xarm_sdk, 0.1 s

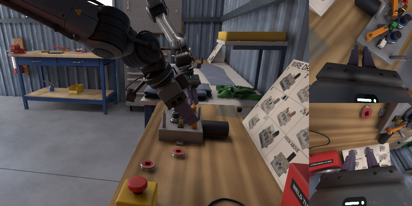R 298 -251 157, 54 30 -79, -29 94 16, 34. L 317 136 70, 26 -55 -79, -90 -43 0, 16. Base. Camera 291 -775 359, -15 94 -31, 99 16 0
right.set_servo_cartesian([298.0, -250.7, 157.1, 168.6, 36.2, -169.9])
right.set_gripper_position(306)
left.set_servo_cartesian([316.6, 135.6, 70.2, 180.0, -37.8, -64.8])
left.set_gripper_position(142)
base.move(0.0, 0.0, 0.0)

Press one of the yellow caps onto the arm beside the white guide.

right.set_servo_cartesian([297.8, -250.8, 157.1, 168.6, 36.1, -170.0])
left.set_servo_cartesian([318.1, 110.6, 104.2, 180.0, -37.8, -58.3])
left.set_gripper_position(4)
base.move(0.1, 0.0, 0.0)
